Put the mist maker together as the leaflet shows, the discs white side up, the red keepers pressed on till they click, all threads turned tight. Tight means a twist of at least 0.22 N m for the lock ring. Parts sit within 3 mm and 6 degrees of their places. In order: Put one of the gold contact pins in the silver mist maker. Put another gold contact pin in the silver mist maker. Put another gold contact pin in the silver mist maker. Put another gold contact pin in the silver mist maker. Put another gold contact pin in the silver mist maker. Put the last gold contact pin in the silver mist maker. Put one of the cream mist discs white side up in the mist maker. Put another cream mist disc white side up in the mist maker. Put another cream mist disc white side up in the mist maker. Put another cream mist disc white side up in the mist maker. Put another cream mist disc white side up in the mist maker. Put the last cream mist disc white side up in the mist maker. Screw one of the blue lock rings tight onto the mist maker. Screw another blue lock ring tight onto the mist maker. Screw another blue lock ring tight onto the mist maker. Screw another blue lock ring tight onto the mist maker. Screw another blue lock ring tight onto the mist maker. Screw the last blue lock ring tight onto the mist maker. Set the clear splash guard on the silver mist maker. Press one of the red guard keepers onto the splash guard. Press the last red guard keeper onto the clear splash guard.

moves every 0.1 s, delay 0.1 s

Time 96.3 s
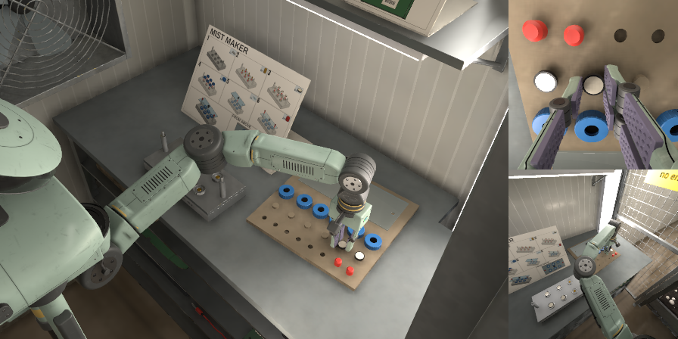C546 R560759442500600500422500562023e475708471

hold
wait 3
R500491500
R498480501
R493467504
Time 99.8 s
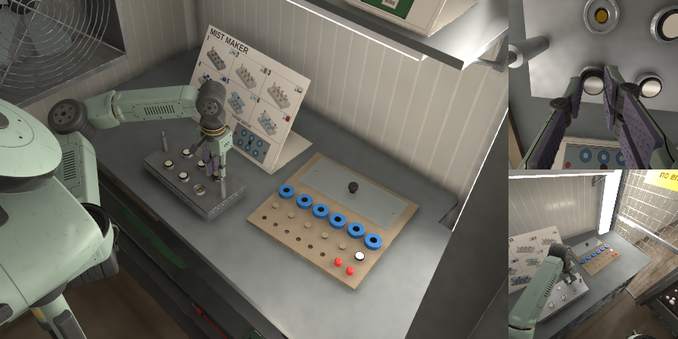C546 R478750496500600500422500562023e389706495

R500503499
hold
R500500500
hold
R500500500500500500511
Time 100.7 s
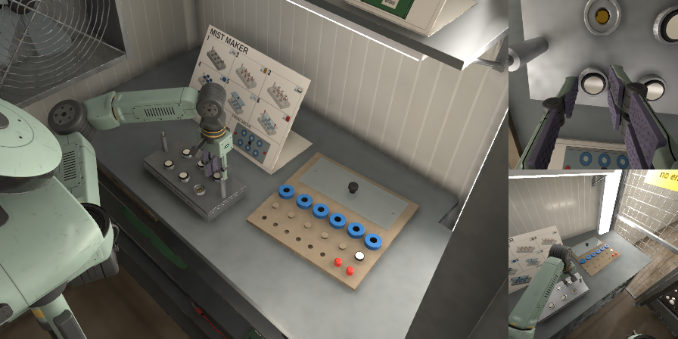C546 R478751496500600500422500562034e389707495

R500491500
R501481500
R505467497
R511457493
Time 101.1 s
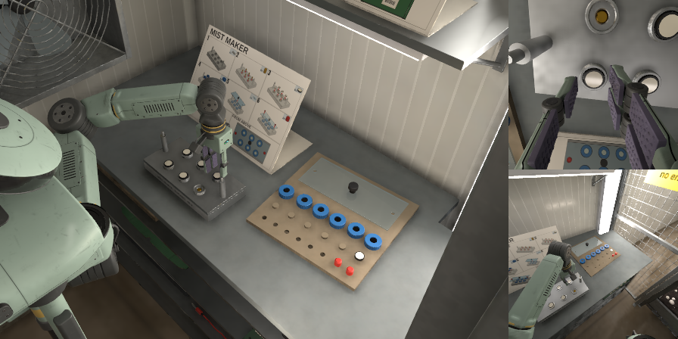C546 R478746496500600500422500562034e389705495

R523454484
R534461476
R545475468e547475495
R552487464
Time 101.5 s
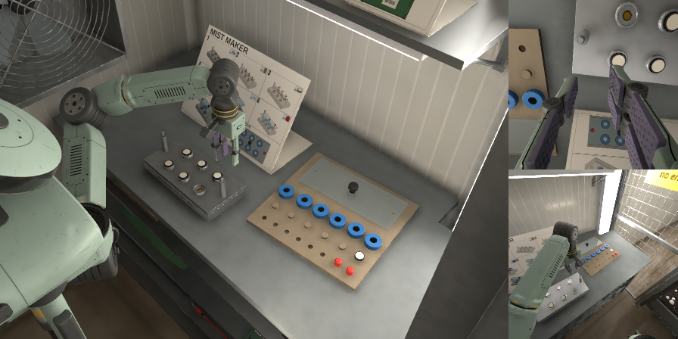C546 R488729488500600500422500562034e400696493

R557495461
R557500461
R557501460
R557501460e564507487
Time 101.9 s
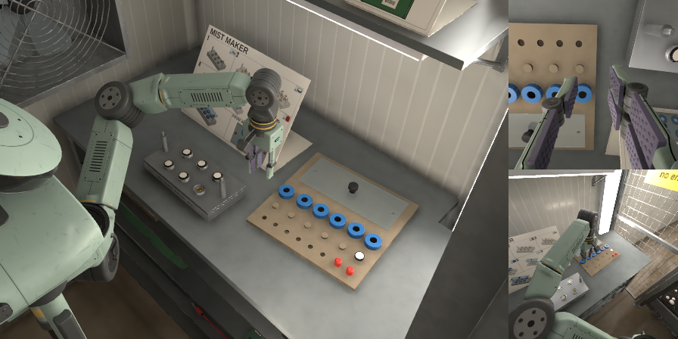C546 R511727473499600500422500562034e423689490

R558501460e564508482
R558503460e562506476
R558504460
R556507461
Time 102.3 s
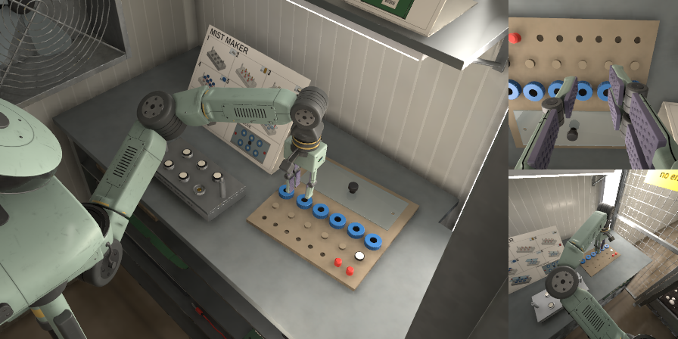C546 R535727456499600500422500562034e449691483

R556513462
R556519462
R549527467
R543535471
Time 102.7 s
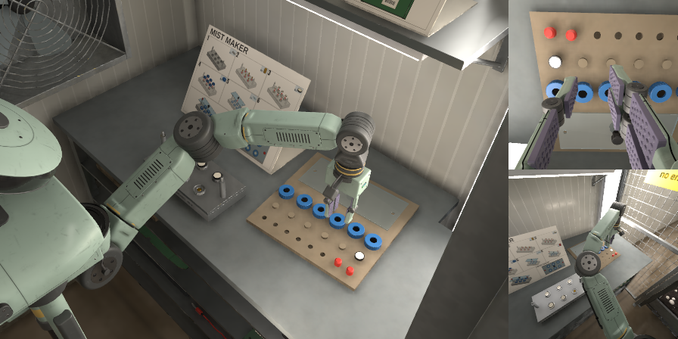C546 R558732441499600500422500562034e472694468

R532542480
R521545487
R510538495
R504527499
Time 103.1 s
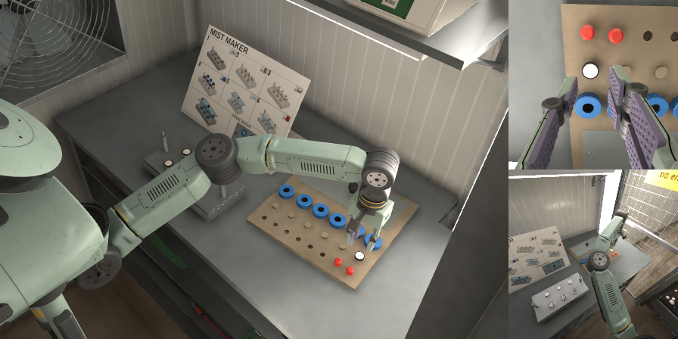C546 R569749433499600500422500562034e484703458

R501514501
hold
hold
hold
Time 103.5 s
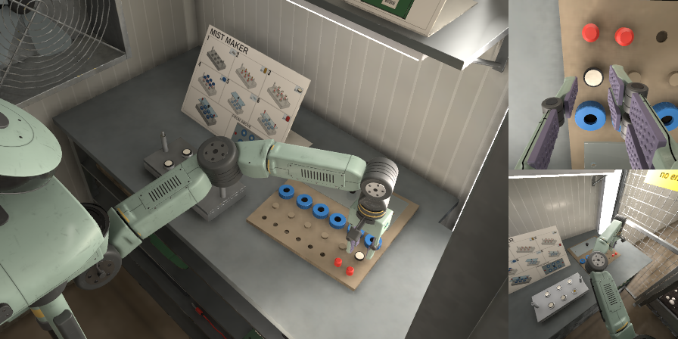C546 R570754433500600500422500562034e484706459

R499504500
R499508500
R500511500
R500509500
R500507500
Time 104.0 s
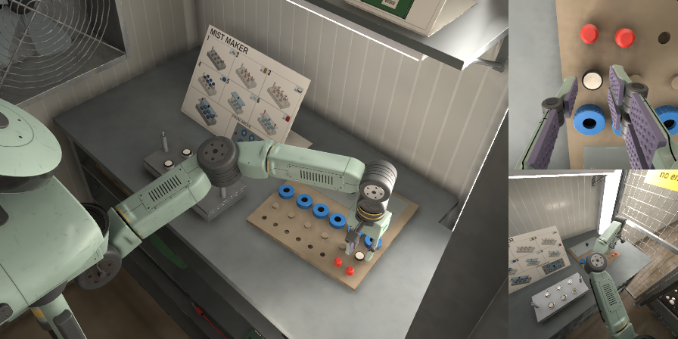C546 R569757433500600500422500562034e484707460

R500505500
hold
hold
R500500500500500500484
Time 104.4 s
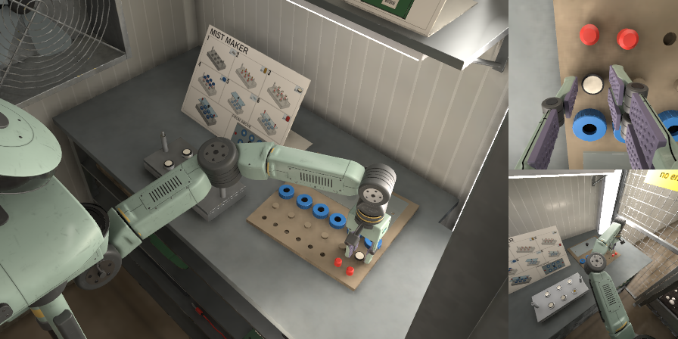C546 R570759433500600500422500562034e484708461

hold
hold
hold
hold
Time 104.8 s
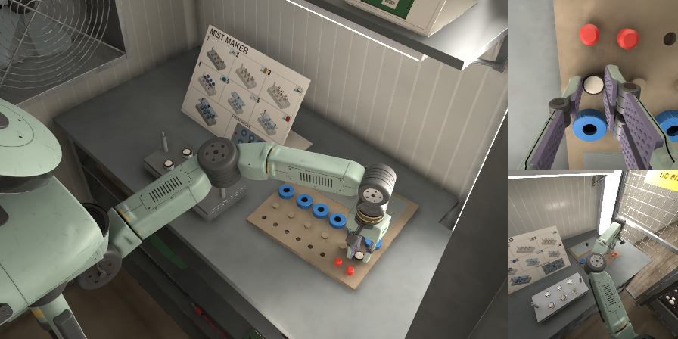C546 R570759433500600500422500562024e484708461

hold
R500500500500500500494
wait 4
R499491500
R498480501
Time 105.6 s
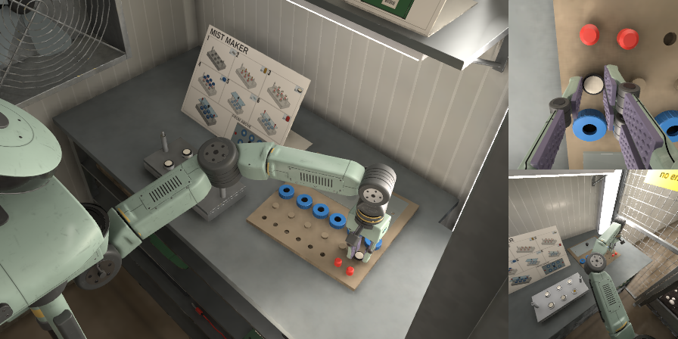C546 R569759433500600500422500562023e484708461

R493467503
R485458507
R473457514
R461460520
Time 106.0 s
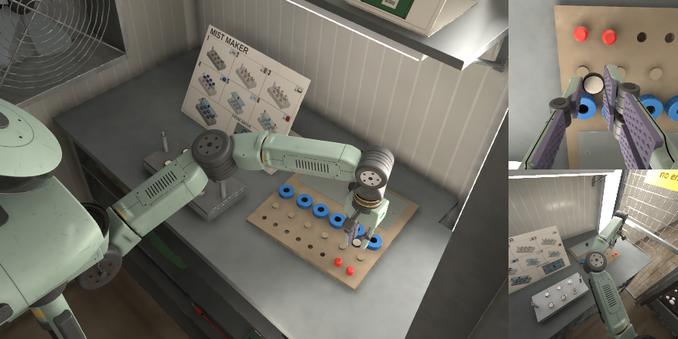C546 R565744435501600500422500562023e481703461

R450468526
R442474529e449480537
R438482531
R437487532
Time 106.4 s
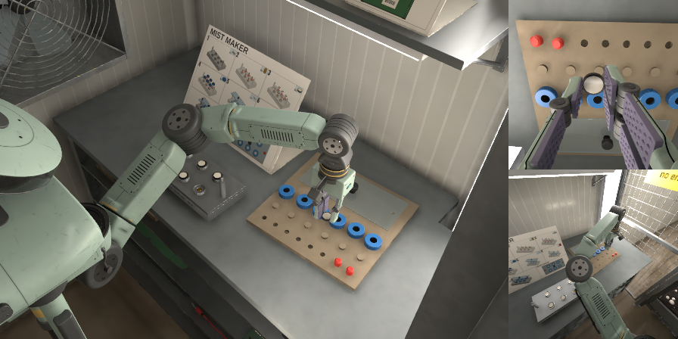C546 R544732445501600500422501562023e465694474

R437492532
R436495532
R435498532
R436500533
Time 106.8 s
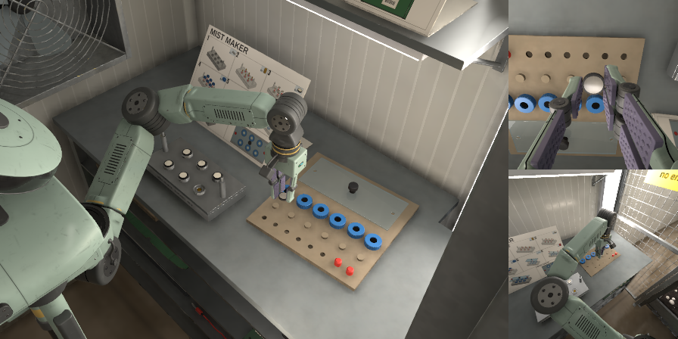C546 R519729458501600500422501562023e439691487

R435501533
R435501532e434510510
R437501531
R437503532
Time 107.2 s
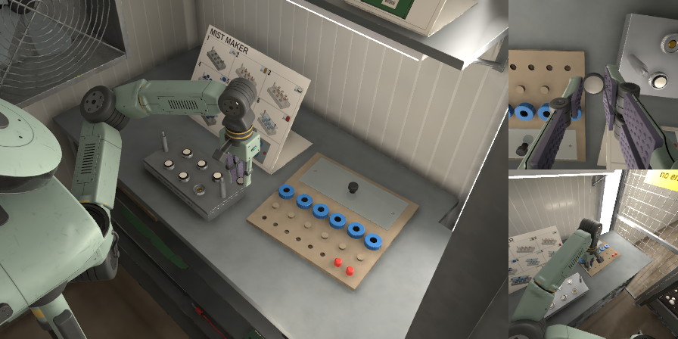C546 R492729471501600500422501562023e412695494

R442512530e437510494
R448523526e439509489
R463535518e455515492
R477543512e469517495
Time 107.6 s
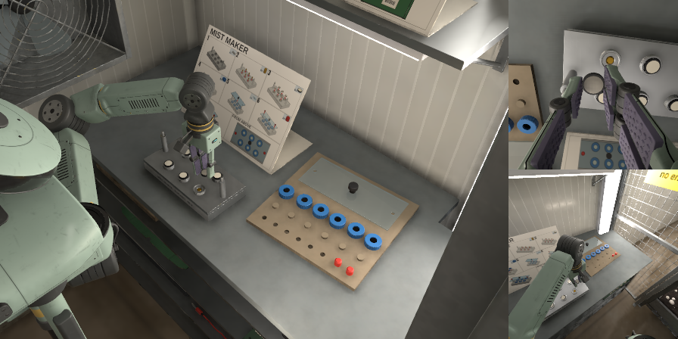C546 R470735482501600500422500562023e386700492

R490538506e482504494
R496527502e490499495
R499513500
hold
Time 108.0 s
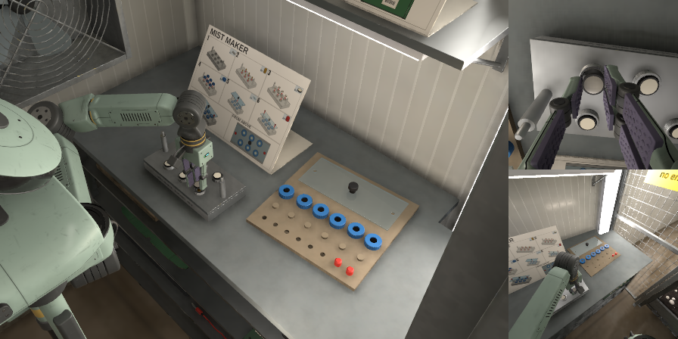C546 R465749484500600500422500562023e377704490

hold
hold
R501501500
R501503500
R501504500
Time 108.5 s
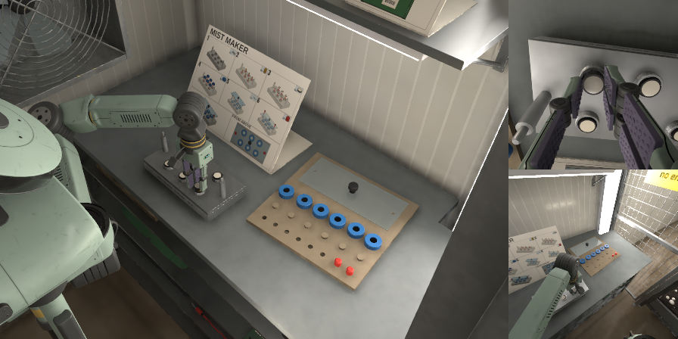C546 R466749484500600500422500562023e377704490

R500505500
R500505500
hold
hold
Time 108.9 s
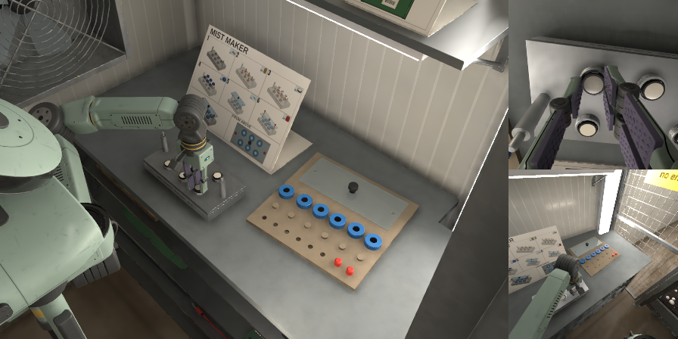C546 R466751484500600500422500562023e377705490

hold
R500500500500500500511
hold
hold
